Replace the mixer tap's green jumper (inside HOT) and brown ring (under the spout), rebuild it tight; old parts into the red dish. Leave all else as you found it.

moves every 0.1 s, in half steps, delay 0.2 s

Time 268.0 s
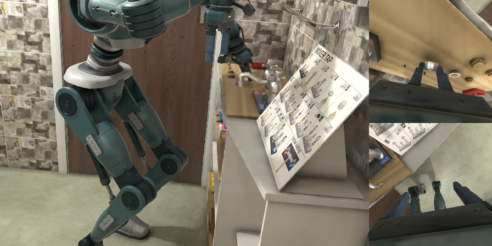C522 R529556525500600500458500409110e481523473 L576602639550586514473500596032e537530701

L498504501510500463500
L500502500510500463500
L500502500510500463500
L501502502510500465500
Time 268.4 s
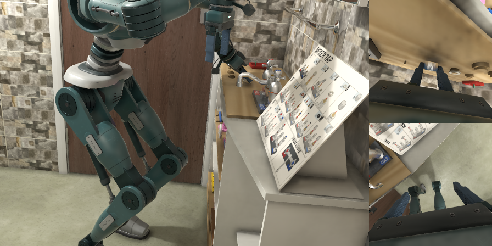C522 R529556525500600500458500409110e481523473 L576602639571568519473500596032e541533697

L500500500508500478500
hold
hold
hold
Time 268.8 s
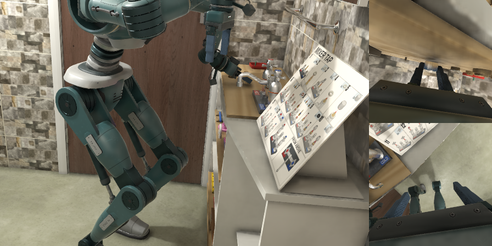C522 R529556525500600500458500409110e481523473 L576603639585548523474501596032e546540691

L500502500
L500506500
L500510500
L500510500
L500508500
